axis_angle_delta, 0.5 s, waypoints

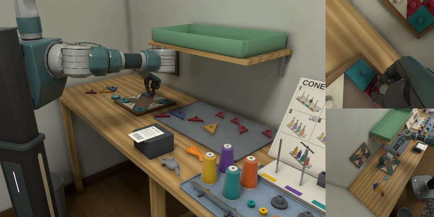R 661 -219 33, 1 0 -100, 92 -39 1, 1, tips 16 36 124, 16 58 125, 7 45 63, -10 43 56, -22 42 51. Base. Camera -732 -727 558, 88 28 -39, 29 -96 -3

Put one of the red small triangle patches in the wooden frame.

position: 0.0 0.0 0.0; gripper: 0.6; thumb: 0.0 -0.4 0.0; index: -0.1 0.4 0.0; middle: 0.0 0.0 0.0; ring: 0.0 0.0 0.0; little: 0.1 -0.1 0.0
base: 0.0 0.0 0.0
